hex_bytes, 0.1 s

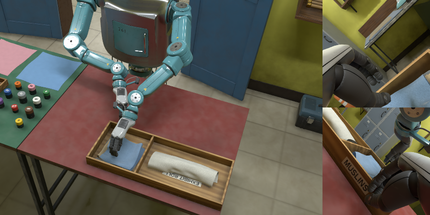R -101 1212 1141, 3 91 -42, 8 -42 -90, 4, tips 15 37 124, 21 56 125, 4 56 125. L -114 1174 922, -12 93 -34, 31 36 88, 27, tips 15 -26 125, 21 -68 125, 4 -68 125. Base. Camera 2025, 4 70 71, 100 -6 0

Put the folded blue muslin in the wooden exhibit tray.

800800800800800800F448008008008008008008008008007FB85078A76B7FE7FFAE5800800800800800800800800800800800800
